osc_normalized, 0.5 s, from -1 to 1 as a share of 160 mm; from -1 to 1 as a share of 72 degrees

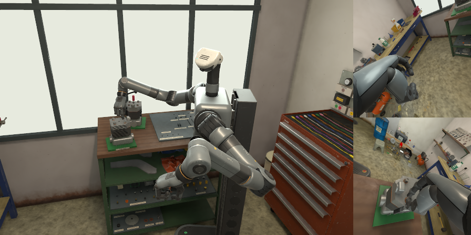R 609 -353 187, 0 -1 -100, 14 99 -1, 4, tips 17 29 123, 24 56 125, 6 44 75, -13 40 67. L 218 512 284, 0 0 -100, -98 19 0, 10, tips 18 -28 107, 26 -65 109, 6 -44 75, -13 -40 67. Camera 152 1247 957, 5 -90 -43, -100 -6 2

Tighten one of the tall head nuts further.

[-0.003, -0.004, -0.001, 0.003, -0.003, -0.102, 1.00, 0.016, 0.132, -0.065, -0.013, -0.120, -0.079, 0.000, 0.000, -0.026, 0.000, 0.000, -0.026, 0.001, -0.001, 0.000, 0.000, 0.000, 0.000, 0.79, 0.000, 0.000, 0.000, 0.000, 0.000, 0.000, 0.000, 0.000, 0.000, 0.000, 0.000, 0.000]
